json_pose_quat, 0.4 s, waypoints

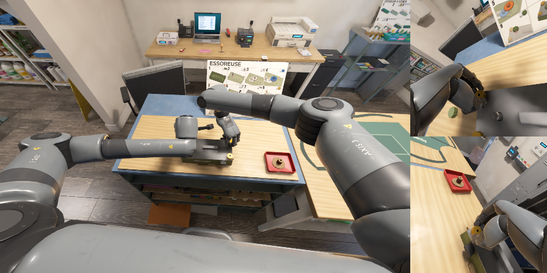R 532 -65 85, 1 0 -100, -80 -60 0, 18, tips 16 29 123, 25 64 124, 6 62 125, -14 43 56. L 527 136 84, -1 0 -100, -88 -48 0, 17, tips 17 -28 123, 25 -61 125, 6 -62 124, -14 -42 56. Base. Head 6 53. Camera 124 8 642, 60 6 -80, 10 -99 0
{"right": {"position": [0.532, -0.065, 0.085], "rotation": [0.000, 0.894, -0.448, 0.003], "gripper": 0.018, "thumb": [0.016, 0.029, 0.123], "index": [0.025, 0.064, 0.124], "middle": [0.006, 0.062, 0.125], "ring": [-0.014, 0.043, 0.056]}, "left": {"position": [0.527, 0.136, 0.084], "rotation": [0.001, 0.861, -0.508, -0.002], "gripper": 0.017, "thumb": [0.017, -0.028, 0.123], "index": [0.025, -0.061, 0.125], "middle": [0.006, -0.062, 0.124], "ring": [-0.014, -0.042, 0.056]}, "base": [0.000, 0.000, 0.000], "head": [0.105, 0.927]}

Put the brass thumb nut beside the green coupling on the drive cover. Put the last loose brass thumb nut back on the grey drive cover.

{"right": {"position": [0.532, -0.065, 0.084], "rotation": [0.000, 0.874, -0.487, 0.004], "gripper": 0.003, "thumb": [0.017, 0.039, 0.121], "index": [0.025, 0.059, 0.123], "middle": [0.006, 0.055, 0.122], "ring": [-0.013, 0.042, 0.056]}, "left": {"position": [0.526, 0.136, 0.084], "rotation": [0.001, 0.838, -0.545, -0.003], "gripper": 0.003, "thumb": [0.019, -0.042, 0.119], "index": [0.024, -0.052, 0.122], "middle": [0.006, -0.056, 0.122], "ring": [-0.013, -0.042, 0.057]}, "base": [0.000, 0.000, -0.001], "head": [0.109, 0.925]}
